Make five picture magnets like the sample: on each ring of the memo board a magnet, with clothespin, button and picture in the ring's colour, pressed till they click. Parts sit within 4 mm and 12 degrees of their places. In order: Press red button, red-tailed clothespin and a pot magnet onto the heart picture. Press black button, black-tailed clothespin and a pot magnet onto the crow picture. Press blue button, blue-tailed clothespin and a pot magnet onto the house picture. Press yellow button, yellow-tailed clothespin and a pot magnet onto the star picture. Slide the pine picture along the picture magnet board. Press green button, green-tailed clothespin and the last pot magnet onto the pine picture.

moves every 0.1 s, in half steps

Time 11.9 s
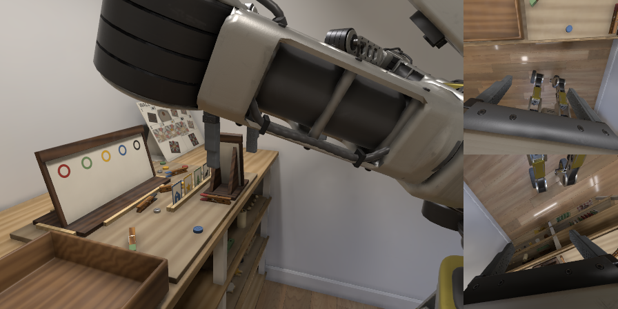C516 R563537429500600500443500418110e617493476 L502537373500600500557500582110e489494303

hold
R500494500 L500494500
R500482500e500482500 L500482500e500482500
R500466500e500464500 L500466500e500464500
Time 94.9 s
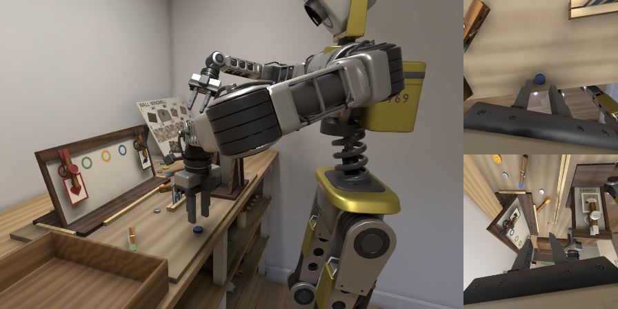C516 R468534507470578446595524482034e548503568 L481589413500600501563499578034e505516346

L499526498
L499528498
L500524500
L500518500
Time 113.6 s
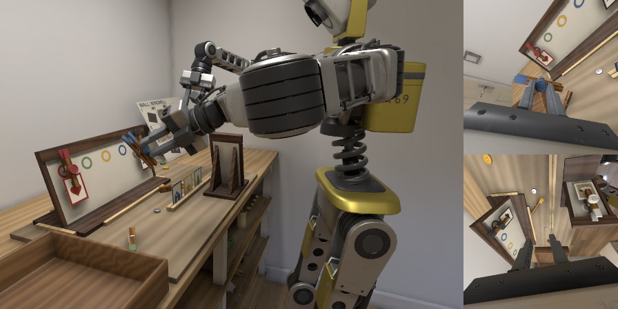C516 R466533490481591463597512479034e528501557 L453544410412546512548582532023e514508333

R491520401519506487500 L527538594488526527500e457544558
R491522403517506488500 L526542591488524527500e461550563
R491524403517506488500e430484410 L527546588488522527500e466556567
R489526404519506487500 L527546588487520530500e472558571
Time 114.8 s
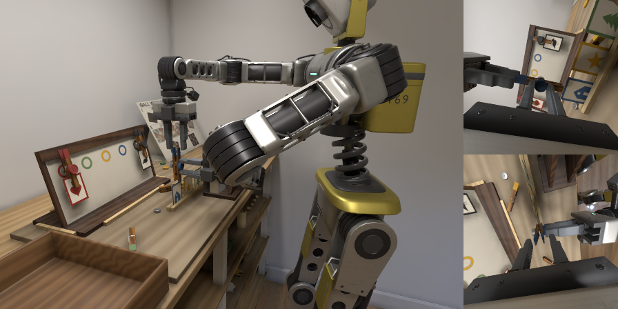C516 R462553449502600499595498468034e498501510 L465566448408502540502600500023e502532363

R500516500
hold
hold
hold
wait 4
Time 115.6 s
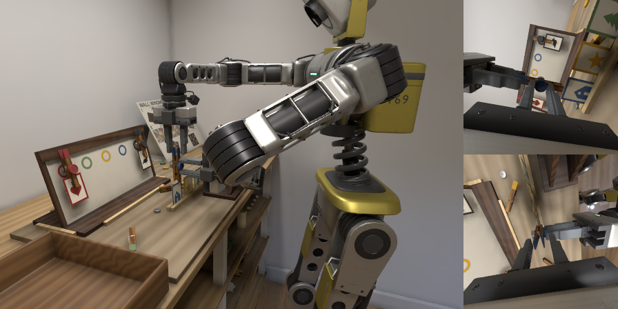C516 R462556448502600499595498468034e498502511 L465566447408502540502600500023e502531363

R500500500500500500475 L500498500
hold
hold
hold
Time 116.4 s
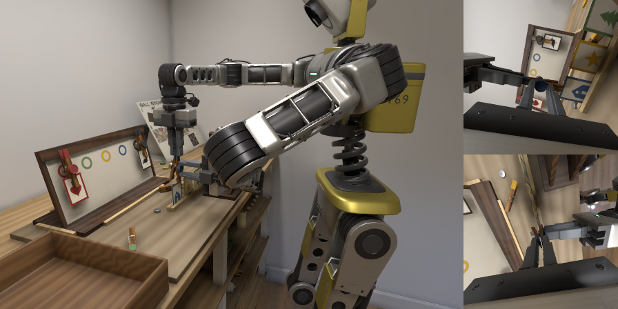C516 R462558448502600500594498467011e498502510 L465568447409502541502600500023e503532362

R500522500500500500500 L500520500
R500526500500500500506 L498524501
R501528502 L499526503
R500526500 L500524500e501506510
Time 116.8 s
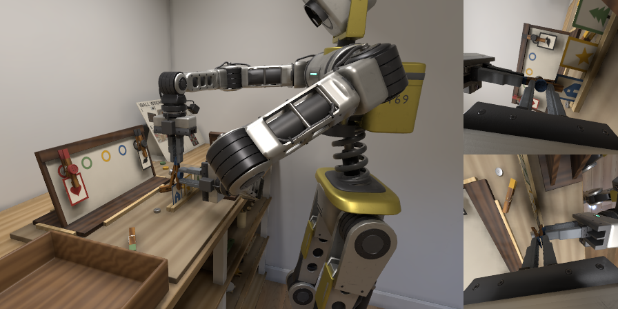C516 R462564448502600500594498467010e498505510 L464573447409502541502600500023e504535363

R500520500 L500518500
R500512500 L498510501
R500508500 L500506500
hold
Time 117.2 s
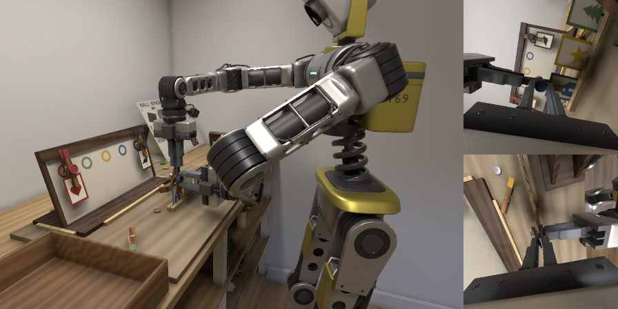C516 R462566448502600500594498467010e498506510 L464575447409502541502600500023e504535365

hold
hold
R500500500500500500524
hold
hold
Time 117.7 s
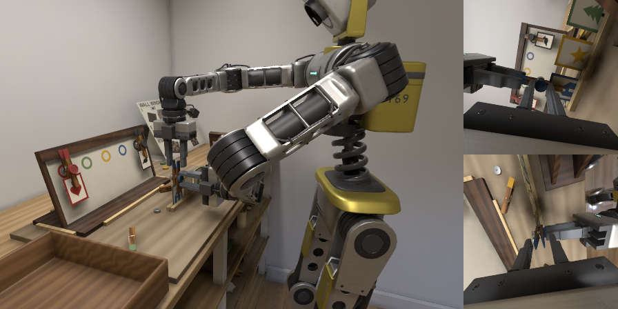C516 R462566448502600500594498467034e499506510 L464575447409501541502600500023e504536365

hold
R500488500 L500496500
R498466501 L500488500
R498438501 L500476500
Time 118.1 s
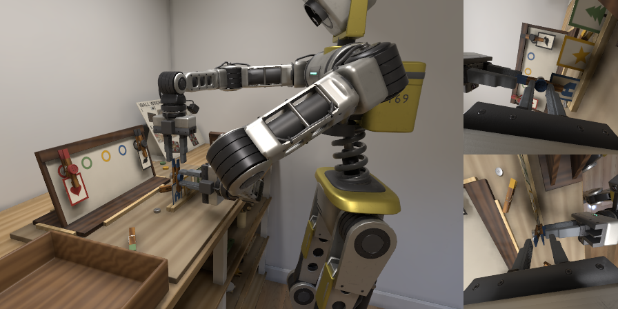C516 R462561448502600500594498467034e498505510 L464574447409502541502600500023e504535364

R498414501e498452501 L500464500e498492494
R498416507494498502500e502454516 L491458505499500496500e488474491
R500438517486494507500 L477456512497500492500e482464498
R501460540477492512500 L455460529496500489500e478460510
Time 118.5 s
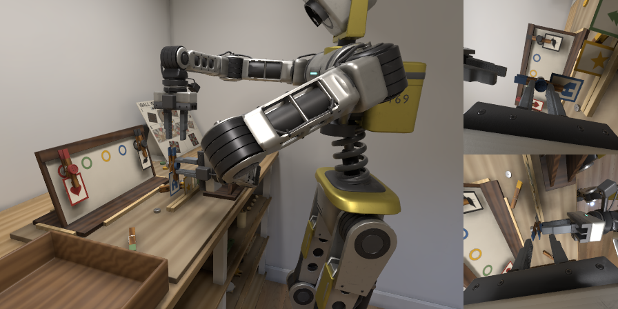C516 R461547450499600495595499469034e499497514 L462566448409504541505600499023e501530363

R506470570476490515500 L433468545495500487500e474462528
R509474590477492514500 L416474555495500487500e473464539
R511476596479492514500 L410478557496500489500e476468547
R510480594481492511500 L409484555496500489500e479472554
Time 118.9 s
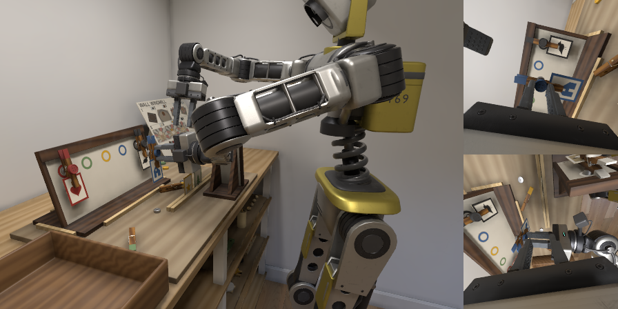C516 R463540470488596476597506476034e510498539 L443559461410515541515599496023e496522371

R511482596482492510500 L409490553496500489500e482474557
R509484599483494512500 L415496547496500489500e486478558
R511484598481494513500 L428502536496500489500
R513486597481492513500 L453504523499500490500
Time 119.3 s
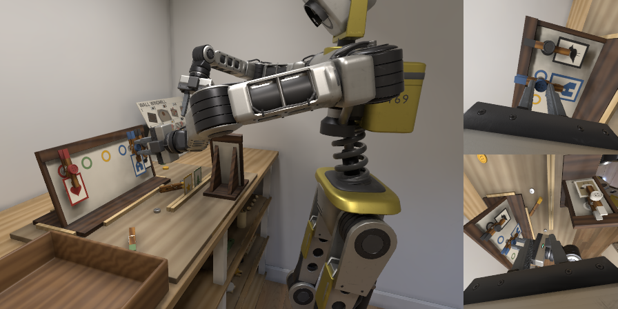C516 R466536491480590462597512479034e527501557 L426559470412524540523597493023e493518383

R511488596480492516500 L480502509
R507492580477492519500
R504498554477492519500 L499502498
R502500529484494514500
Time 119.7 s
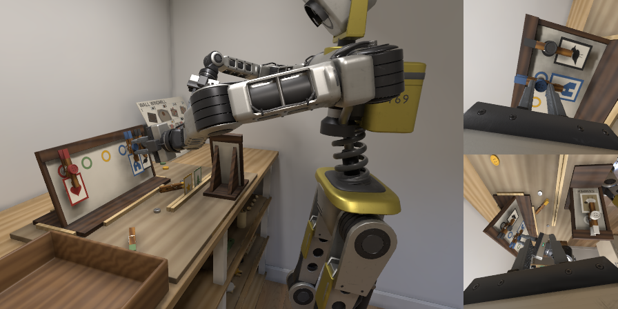C516 R468535506472580447596522482034e545504567 L424559471412525540525597493023e493518385

hold
hold
hold
hold
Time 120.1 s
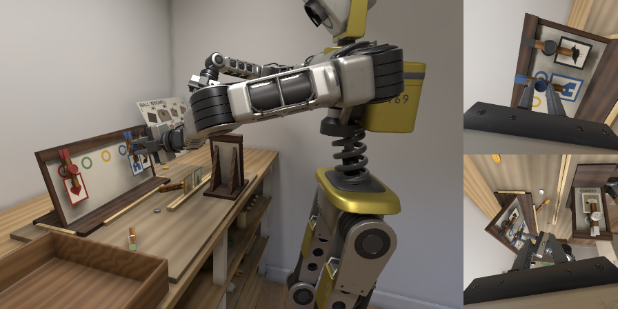C516 R467535507471579445596523483034e547504568 L424559471412525540524597493023e493518385

L496502501498500501509
L491504503
L485506505498500501509
L486504507500500500509
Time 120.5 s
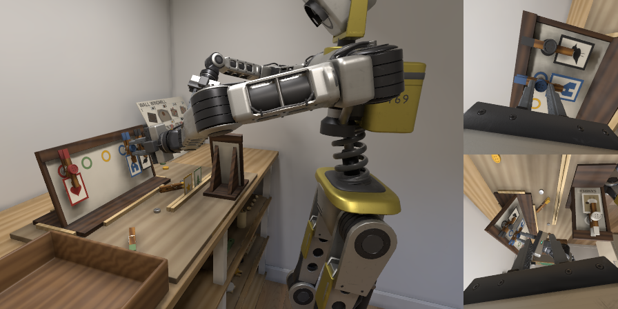C516 R467535507471579446596523483034e547504568 L422560471412525540524597492024e493518387

L487504505500500500509
L489502504500500500509
L491502503500500500509
L494502502
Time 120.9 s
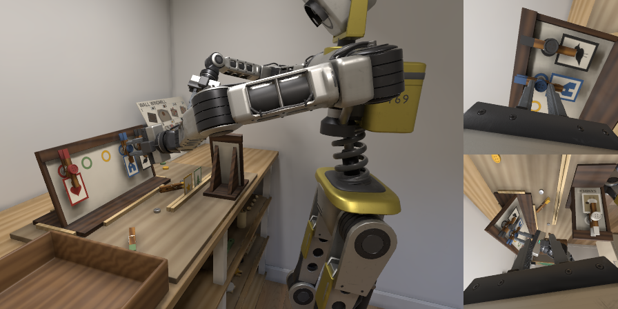C516 R467535507471579446596523483034e547504568 L420560472412525540524597492025e493519389

L496502501500500500509
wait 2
L500500500
L504498499
hold
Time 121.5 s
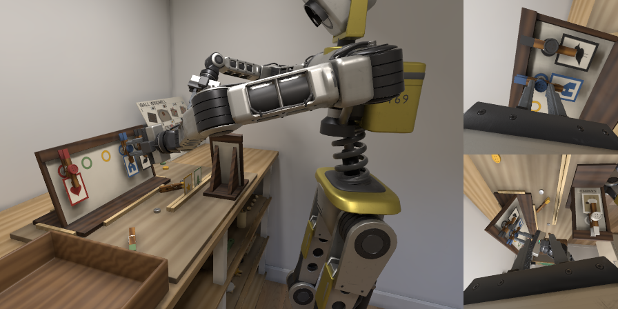C516 R467535507471579446596523483034e547504568 L420560472412525540524597492025e493519389

hold
R497496503501514491500 L503500501500500500510
R493496509503532480500 L506498498
R479516518505546473500 L522494490
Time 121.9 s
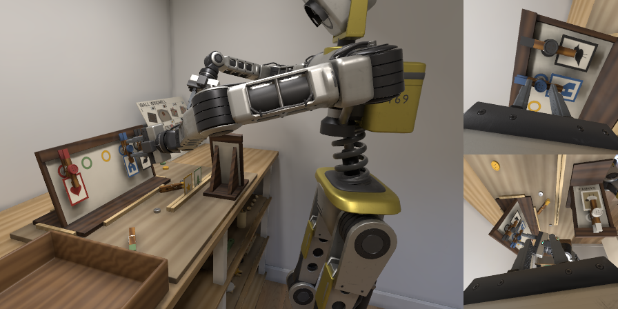C516 R467534508471581450595517472034e546504567 L421560472412525540524597492035e493519388

R465540527506556470500e468494488 L534490482499502498500
R453564534506558470500 L537490474504504488500e496476453
R448576538506556475500 L534488465510506475500
R448586540505554479500 L539482442513508466500
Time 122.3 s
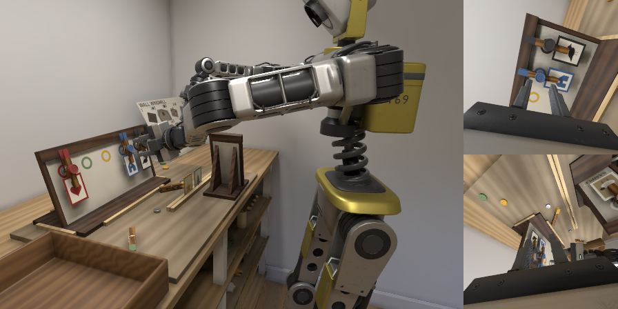C516 R457547514472589465577500436034e538504564 L428558467416532543533594495035e493514378

R448586540506552481500 L543474419513508464500
R449586537505550485500 L543468406511506466500e525440391
R449588537506548487500 L543468404510504469500e535436396
R449588537507550489500 L540470403509504471500
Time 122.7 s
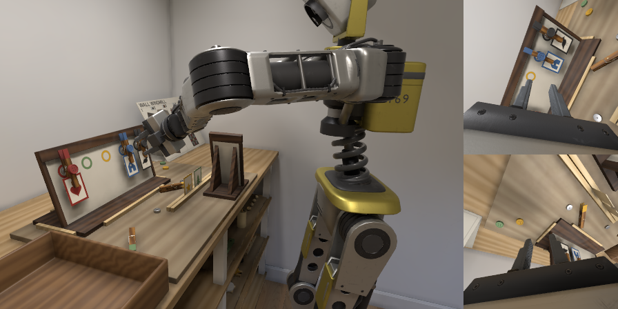C516 R446565523473594479547494412034e529509558 L438552448428548550555583500035e498502355

R451588534507554489500 L539470401509504471500
R453586534507560491500 L537470400507504472500
R460582531508560493500 L536470403505502473500e566416434
R473558520505548496500 L530474417505502477500
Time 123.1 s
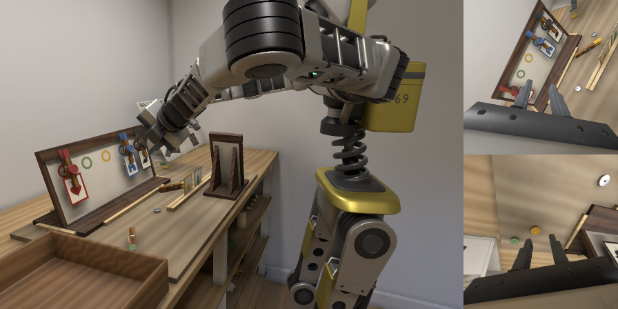C516 R436584530475597496506497400034e519516548 L446545426440558554571570503035e511487337

R487532511504534499500 L525478434503502480500
R491520505504526501500 L521482440502500482500e545430484
R495514504504518501500 L518482443501500485500e543452483
R498506501 L515484446501500485500e541488473
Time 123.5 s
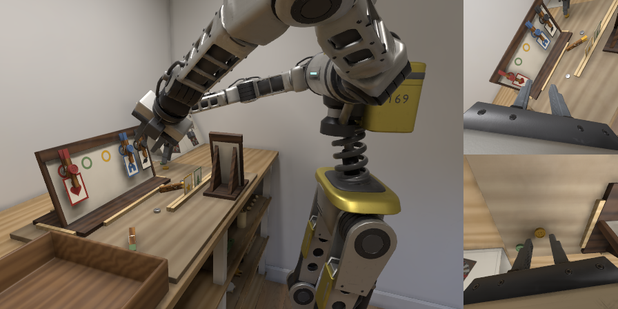C516 R434589532476597504485500401034e516518543 L451541413448565556579561504035e521474332

R500502500500502500500 L516484450503500484500e543522459
R500500500 L519484453503500484500e543542455
L524484441503500478500e546552456
L531480419501500466500e549554459
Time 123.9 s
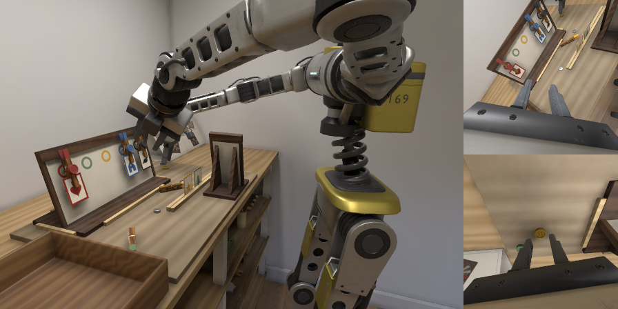C516 R434590532476597504484500401034e516518543 L455537401457570557587549505035e531482323

L533482420502500459500
L526492446501498461500
L513500476501498472500
L504502494499500485500
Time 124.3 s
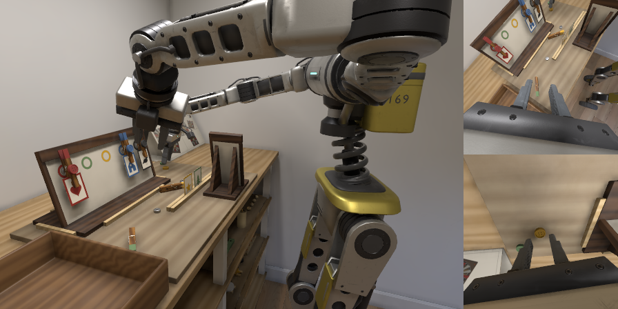C516 R434589532476597504484500401034e516518543 L460535389474578558596527507035e535486320

hold
hold
R496514501
R494526500
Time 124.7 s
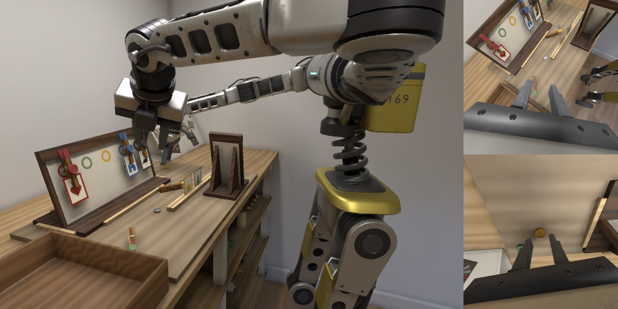C516 R434591532476597504484500401034e516519543 L461535389478579557597523506035e534486320

R494528500
R494522500
R496518501
R497512499
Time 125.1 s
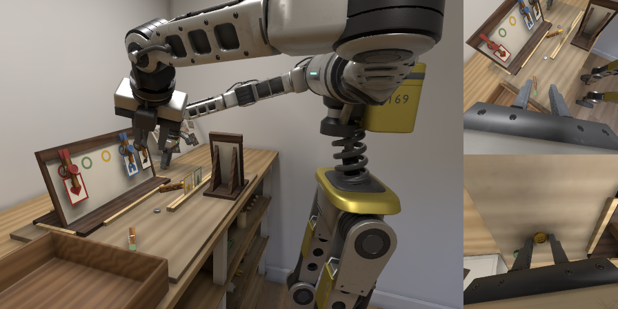C516 R433596532476597504485500401034e514521540 L461535389478579557597523506035e534486320

hold
hold
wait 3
R501498502
hold
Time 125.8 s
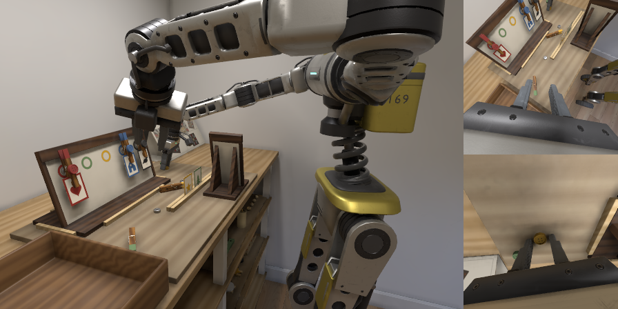C516 R432596532476597504484500401034e514522539 L460535389477579557597523506035e534486320

hold
hold
R500500500500500500466
hold
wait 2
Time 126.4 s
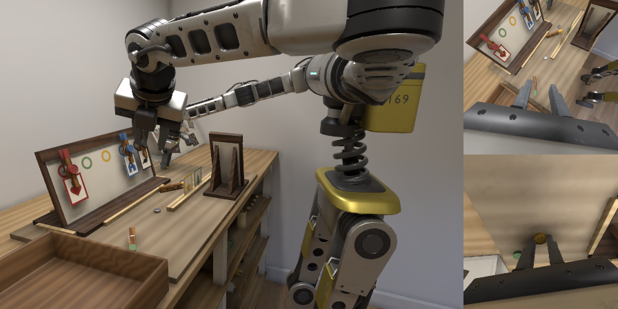C516 R432596532476597504485500401024e514522539 L461535389477579557597523506035e534486320

R502492499
R504478501
R508470497501490497500
R508474493504472492500
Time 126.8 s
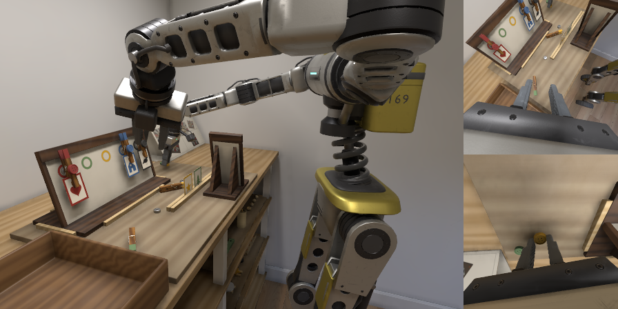C516 R434592532477597503490501400024e515520542 L461535389477579557597523506035e534486320

R511480483505452490500e496482501
R515480469505436490500
R520480455505428490500
R523480439504426488500
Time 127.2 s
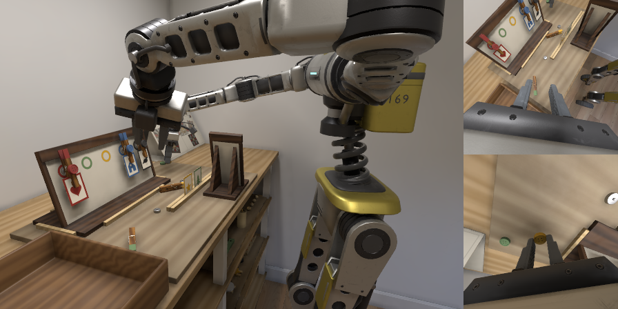C516 R437587524484599498537504407024e514517542 L461535389477579557597523506035e534486320

R527482425502426489500
R528484418501426491500
R529486413499426492500e488490485
R530488411497424492500
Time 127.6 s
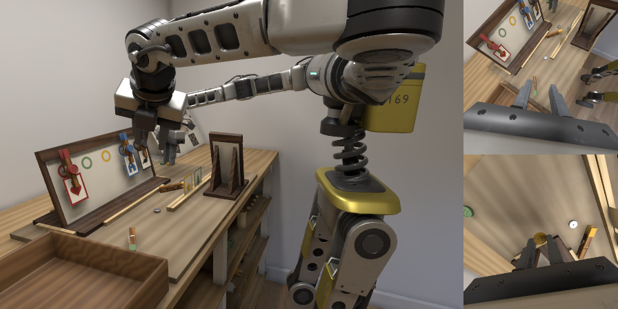C516 R443584506494599492581501442024e512515539 L461535389478579557597523506035e534486320

R530490411496424495500
R528494412494426496500
R526498417492426496500
R526500423490426497500
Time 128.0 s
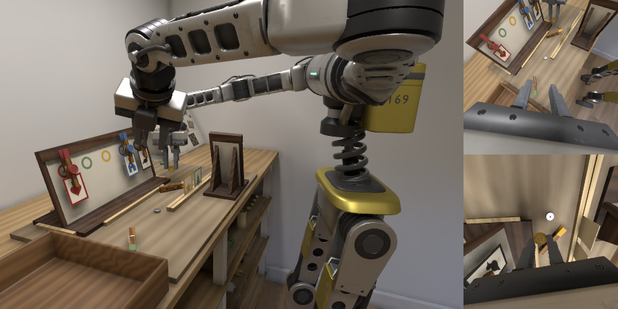C516 R449583488503599487600496494024e509516533 L461535389477579557597523506035e534486320

R522504435487426498500
R517510447485426499500e487506470
R513514464487432500500
R506516481488444502500
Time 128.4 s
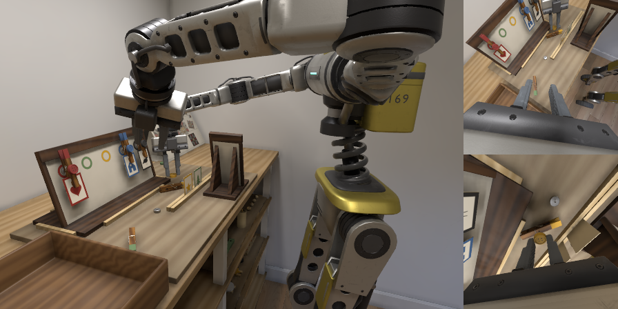C516 R453585477512597481589498545024e506518527 L460535389477579557597523506035e534485320

R504514492492464501500
R501506497496484501500
hold
R501500502
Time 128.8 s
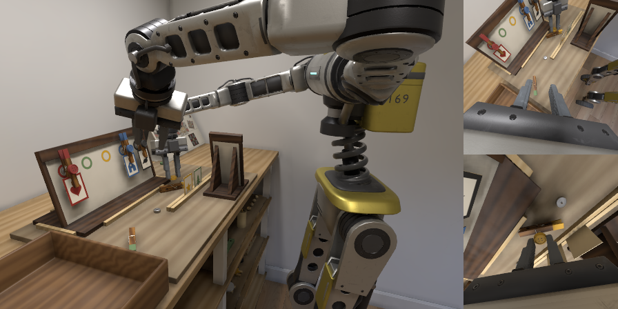C516 R453586477513597480583500555024e506519526 L461535389477579557597523506035e534485320

hold
R500506500
R498514501
R498520501
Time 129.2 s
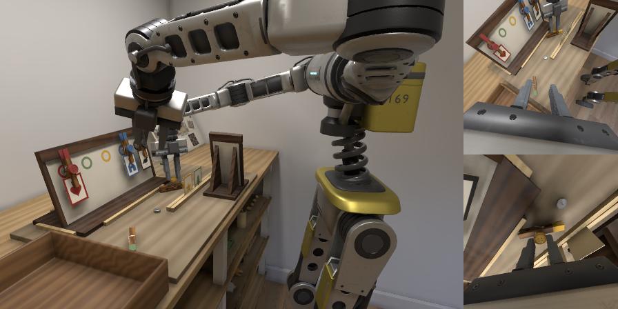C516 R453588477513597480583500555024e506520525 L461535389477579557597523506035e534485320

R500520500
R501516502
R501510502
R500506500
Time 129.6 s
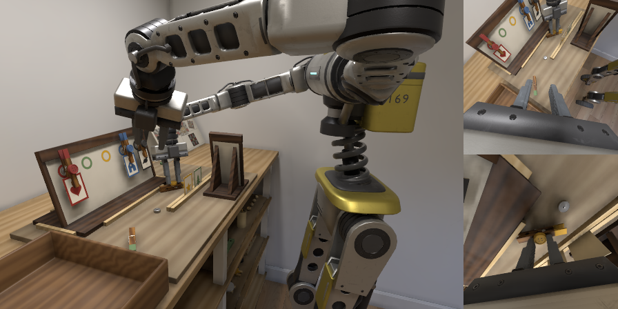C516 R453591477513597480584500555024e506522525 L461535389477579557597523506035e534485320

hold
hold
R500502500500500500514
hold
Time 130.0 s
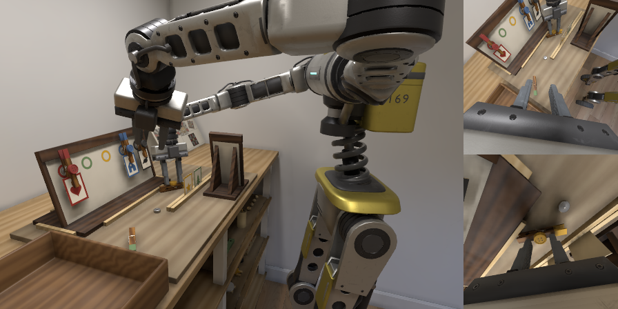C516 R453591477513597480584500555038e506522524 L461535389477579557597523506035e534485320

hold
R499498498
R499498498503500501500
R498496501506500504500
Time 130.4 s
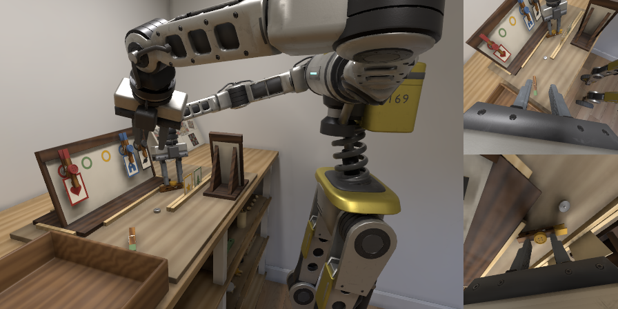C516 R453591477513597481584500555038e506522524 L461535389477579557597523506035e534485320

R499496503512500509500
R498498505520500514500
R498502505524500515500
R497502503522500514500
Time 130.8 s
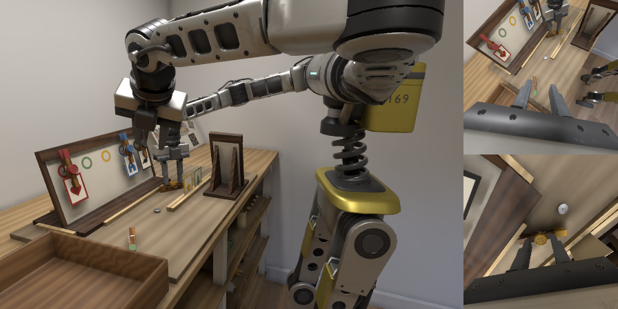C516 R452591478503600496584500555038e505520525 L461535389477579557597523506035e534485320

R497502503514500510500
R499502503506500504500
R500500500
hold
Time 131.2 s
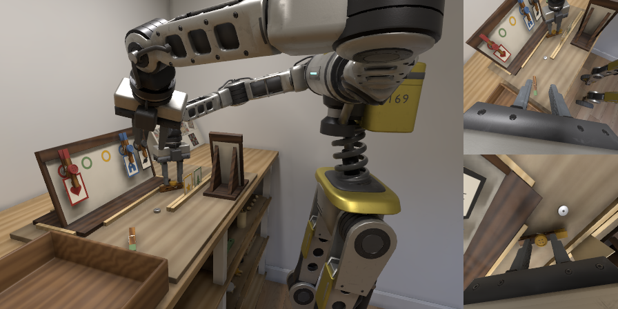C516 R452591478500600500584500555038e505519524 L460535389477579557597523506035e534485320

hold
hold
R500500500500500500462
hold
hold
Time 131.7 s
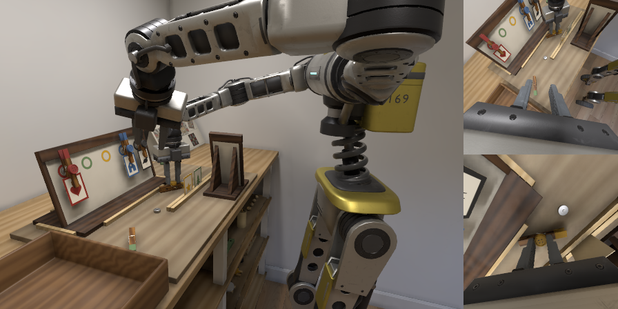C516 R452591478500600500584500555023e505519524 L461535389477579557597523506035e534485320

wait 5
R500506500
R501510502
R501520502
R503530501
R503530501
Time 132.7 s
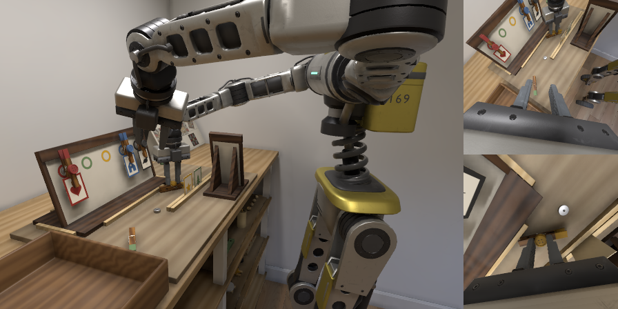C516 R452592478499600500584501555023e505519524 L461535389477579557597523506035e534485320

R501524502
R501502502e496490501
R501480502e496484506
R500476500e498486505
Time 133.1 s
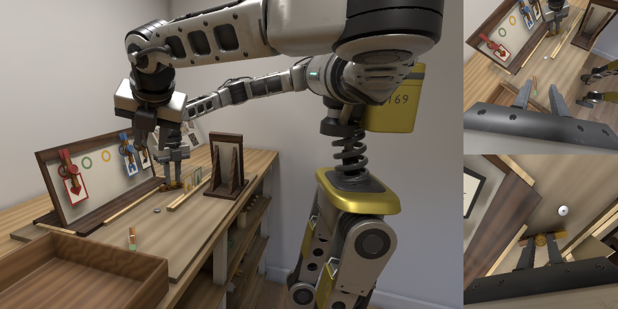C516 R452591478500600500584500555023e505518524 L460535389478579557597523506035e534486320

R502484499
hold
hold
hold
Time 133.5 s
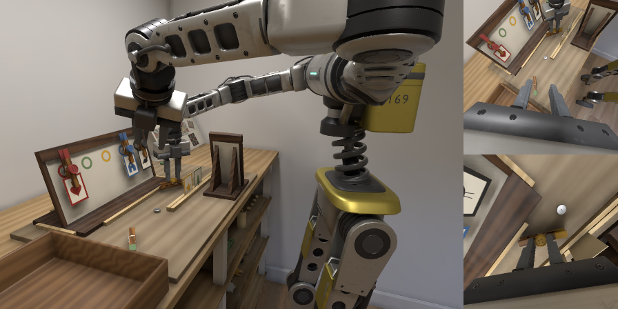C516 R452588478500600500584500555023e505517525 L460535389477579557597523506035e534486320

L500500500
R500496500500504500500
R500478500500520500500
R501460504500538500500
R503454509500556500500
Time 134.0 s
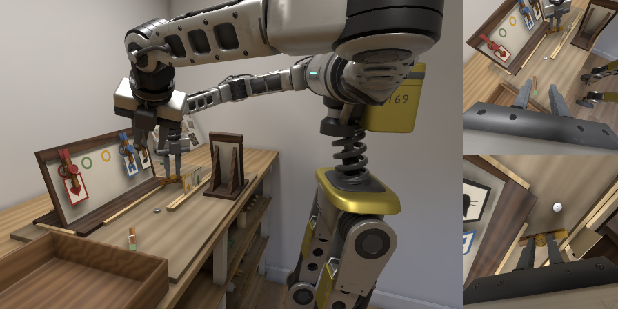C516 R452584479500600500591500542023e505515526 L460535389478579557597523506035e534486320

R505460515500566500500
R505470521502572499500
R507480525500572500500
R508490529500572500500e511494524
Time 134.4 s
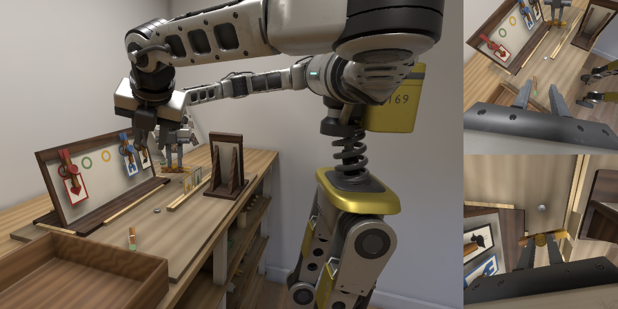C516 R454577483500600500600500491023e507513531 L460535389478579557597523506035e534486320

R509496531500572500500e511492524
R507500532500572500500
R509506531500572500500
R508512529500572500500
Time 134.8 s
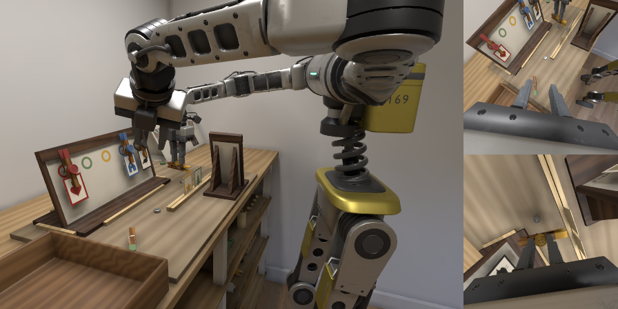C516 R455577489500600500585500447023e509512536 L460535389478579557597523506035e534486320

R507514527500572500500
R505516521500572500500
R506518517500570500500
R503518509500560500500e503506503
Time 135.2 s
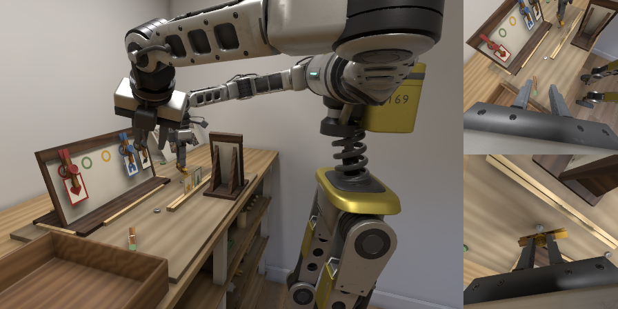C516 R457580494500600500546500411023e512515539 L460535389477579557597523506035e534486320

R501516504500544500500
R501508502500524500500
hold
hold
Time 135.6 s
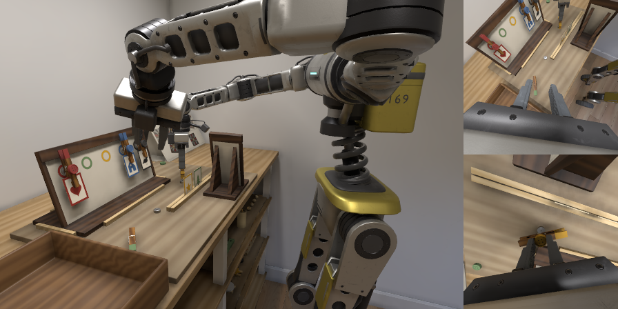C516 R457583495500600500519500402023e512516540 L460535389477579557597523506035e534486320

hold
R499514498
R502526499
R502530499
